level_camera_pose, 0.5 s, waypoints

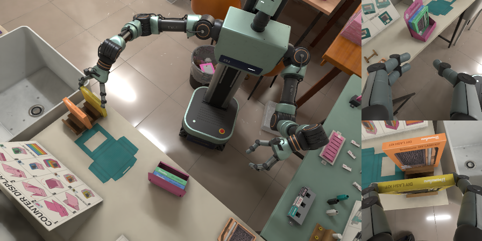R -305 924 578, -43 75 -51, -72 5 69, 126, tips 0 -90 137, 12 61 148, -12 102 130. L 383 820 268, -74 64 -18, -6 20 98, 43, tips 0 31 145, 12 -30 146, -12 -30 147. Base. Camera 1039, 11 89 45, 99 -12 0
R424731395457575449428505569126t500500500i500500500m500500500 L596705317426564482494520598043t500500500i500500500m500500500 B500500500

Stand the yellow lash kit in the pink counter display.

R424726395t500508504i500485502 L596705317425564482494520598044m500501499
